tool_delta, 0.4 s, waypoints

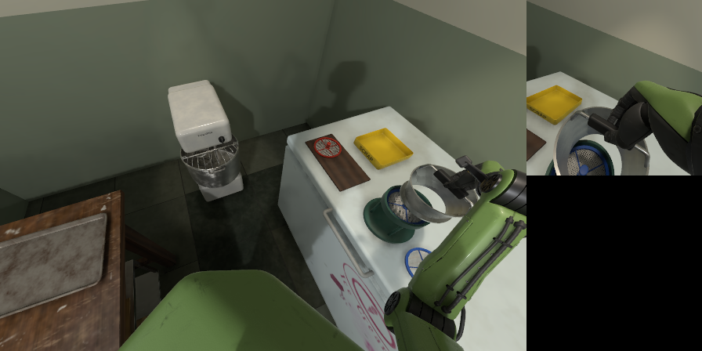R 510 445 284, 3 94 33, 86 -20 48, 11, tips 15 32 125, 21 59 126, 4 57 125, -13 53 122. Base. Camera 735, 0 83 56, 100 0 0

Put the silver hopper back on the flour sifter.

R515480510502501494489t500522492i500488495m500497499r501496498 B500500500
